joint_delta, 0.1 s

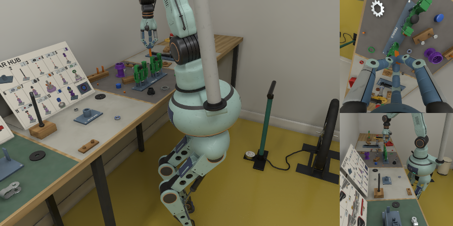R joints 71 10 118 11 51 -43, 126 -375 1002, 0 1 -100, 82 -58 0, 1, tips 0 -7 145, 8 4 146, -9 5 146. Torso joints 250. Base. Camera 109 1106 1428, -4 -86 -50, -100 7 -4

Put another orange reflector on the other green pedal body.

R501501506504489498499t500504498i488496493m512496494 B500500500
